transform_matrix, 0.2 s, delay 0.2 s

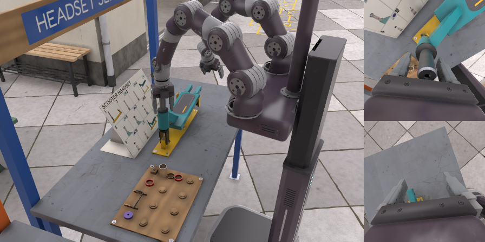R 452 -376 211, 1 -54 -84, -100 -2 0, 94. L 466 106 231, 1 0 -100, -67 -74 -1, 66. Base. Camera -263 1145 1008, 43 -71 -55, -86 -51 -1
right matrix: 0.016 -1.000 0.014 0.452 -0.842 -0.021 -0.540 -0.376 0.540 -0.003 -0.842 0.211; gripper: 0.094
left matrix: 0.739 -0.674 0.008 0.466 -0.674 -0.739 0.000 0.106 0.006 -0.005 -1.000 0.231; gripper: 0.066
base: 0.000 0.000 0.000

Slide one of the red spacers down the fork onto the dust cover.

right matrix: 0.015 -1.000 0.016 0.451 -0.842 -0.022 -0.540 -0.376 0.540 -0.005 -0.842 0.211
left matrix: 0.773 -0.635 0.007 0.411 -0.635 -0.773 -0.003 0.171 0.007 -0.003 -1.000 0.231
